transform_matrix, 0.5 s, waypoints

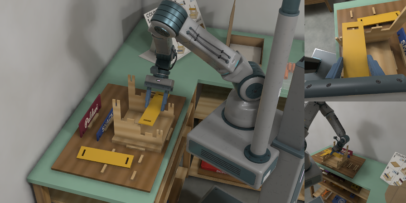R 388 129 151, -20 54 -82, 94 34 -1, 57. Base. Camera -426 1151 1170, 50 -62 -61, -77 -63 1
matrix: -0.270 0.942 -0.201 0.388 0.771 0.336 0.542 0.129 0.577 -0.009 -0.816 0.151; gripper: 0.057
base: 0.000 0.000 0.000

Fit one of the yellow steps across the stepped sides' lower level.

matrix: -0.311 0.924 -0.223 0.390 0.756 0.383 0.531 0.127 0.576 -0.004 -0.817 0.133; gripper: 0.047
